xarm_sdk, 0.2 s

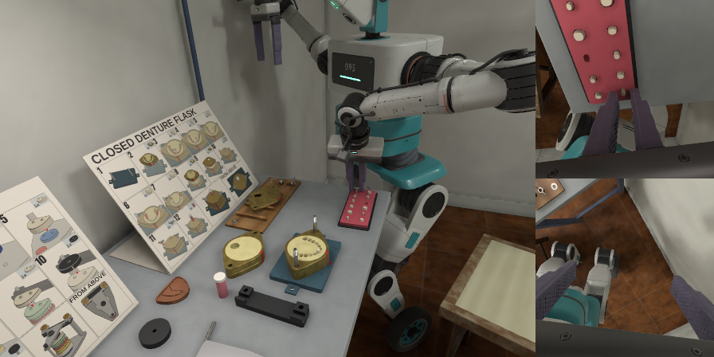R 310 -230 336, 0 0 -100, 0 -100 0, 128. L 266 198 29, -25 -24 -94, 69 -73 0, 17. Base. Camera 786 852 497, -32 -83 -46, -91 41 -9
right.set_servo_cartesian([310.2, -230.3, 335.6, -180.0, 0.0, 0.0])
right.set_gripper_position(850)
left.set_servo_cartesian([265.9, 198.4, 29.0, -180.0, 20.1, 43.4])
left.set_gripper_position(111)
base.move(0.0, 0.0, 0.0)

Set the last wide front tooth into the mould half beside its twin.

right.set_servo_cartesian([310.0, -230.2, 335.6, -180.0, 0.0, 0.0])
left.set_servo_cartesian([266.0, 198.4, 29.3, -180.0, 20.1, 43.4])
left.set_gripper_position(0)
